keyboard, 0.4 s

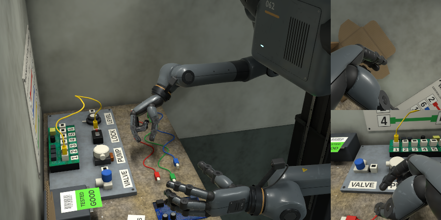R -49 692 1067, 10 78 -62, -99 9 -5, 12, tips 17 27 124, 25 66 125, 6 43 74, -13 40 67. L 61 570 719, -78 -8 62, 62 4 78, 96, tips 17 13 122, 29 -106 123, 6 -107 125, -18 -107 121. Base. Camera 788, 1 49 87, 100 -2 0

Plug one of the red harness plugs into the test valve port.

R> d28 f37 s31 i1 e1 x1
